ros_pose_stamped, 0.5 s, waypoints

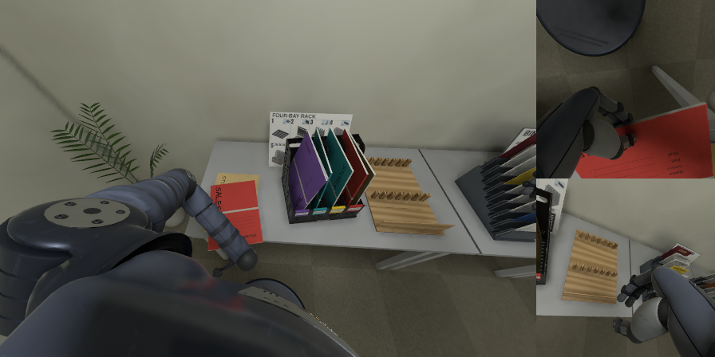R 513 -382 1247, -9 0 -100, 99 -5 -9, 22, tips 15 28 124, 23 65 125, 6 65 125, -10 40 66, -22 39 60. L 255 256 761, 51 72 -48, 28 39 88, 2, tips 15 -37 124, 24 -54 126, 6 -54 125, -10 -41 58, -21 -40 53. Base. Head 26 54. Camera 116 31 1565, 52 25 -81, 43 -90 0
right_pose: {position: {x: 0.5131, y: -0.3821, z: 1.2471}, orientation: {x: -0.725, y: -0.688, z: 0.032, w: 0.029}}
right_gripper: {position: 0.0221}
right_thumb: {thumb_x: 0.0148, thumb_y: 0.0281, thumb_z: 0.1245}
right_index: {index_x: 0.0235, index_y: 0.0649, index_z: 0.1252}
right_middle: {middle_x: 0.0063, middle_y: 0.0655, middle_z: 0.1254}
right_ring: {ring_x: -0.0097, ring_y: 0.0397, ring_z: 0.0664}
right_little: {little_x: -0.0216, little_y: 0.0391, little_z: 0.0596}
left_pose: {position: {x: 0.2551, y: 0.2557, z: 0.7611}, orientation: {x: 0.260, y: 0.819, z: 0.487, w: 0.154}}
left_gripper: {position: 0.0018}
left_thumb: {thumb_x: 0.0149, thumb_y: -0.0368, thumb_z: 0.1241}
left_index: {index_x: 0.0239, index_y: -0.0535, index_z: 0.1256}
left_middle: {middle_x: 0.0059, middle_y: -0.0538, middle_z: 0.1252}
left_ring: {ring_x: -0.0096, ring_y: -0.0406, ring_z: 0.0578}
left_little: {little_x: -0.0213, little_y: -0.0402, little_z: 0.0528}
base: {forward: 0.0000, left: 0.0000, turn_left: 0.000}
head: {pan: 0.449, tilt: 0.950}

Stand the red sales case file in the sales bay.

right_pose: {position: {x: 0.5130, y: -0.3820, z: 1.2472}, orientation: {x: -0.725, y: -0.688, z: 0.032, w: 0.029}}
right_gripper: {position: 0.0220}
right_thumb: {thumb_x: 0.0146, thumb_y: 0.0282, thumb_z: 0.1245}
right_ring: {ring_x: -0.0097, ring_y: 0.0396, ring_z: 0.0661}
right_little: {little_x: -0.0213, little_y: 0.0392, little_z: 0.0591}
left_pose: {position: {x: 0.2711, y: 0.2602, z: 0.8646}, orientation: {x: 0.291, y: 0.834, z: 0.459, w: 0.096}}
left_gripper: {position: 0.0000}
left_thumb: {thumb_x: 0.0189, thumb_y: -0.0628, thumb_z: 0.1131}
left_index: {index_x: 0.0204, index_y: -0.0395, index_z: 0.1194}
left_middle: {middle_x: 0.0052, middle_y: -0.0424, middle_z: 0.1195}
left_ring: {ring_x: -0.0102, ring_y: -0.0423, ring_z: 0.0559}
left_little: {little_x: -0.0213, little_y: -0.0412, little_z: 0.0507}
head: {pan: 0.451, tilt: 0.951}
